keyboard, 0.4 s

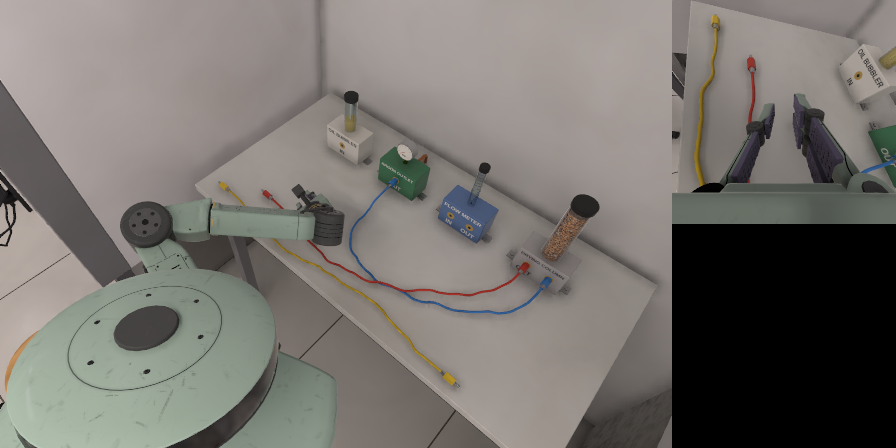R -78 937 760, -25 60 76, 79 -32 52, 24. Base. Camera 1026, 0 80 59, 100 0 0

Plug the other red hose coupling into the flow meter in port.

> a73 f20 w32 q9
